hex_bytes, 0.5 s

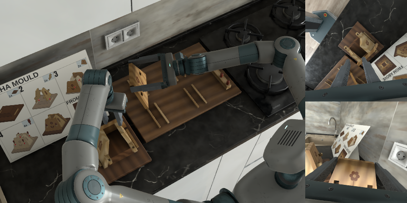R -64 1282 948, -98 19 -8, -8 0 100, 120. L -121 1188 690, 10 99 9, -98 8 16, 39. Base. Camera 1430, 1 84 54, 100 -1 0

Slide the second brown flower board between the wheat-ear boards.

B513237589508927D62458D66B95E48E67ED526B23800800800
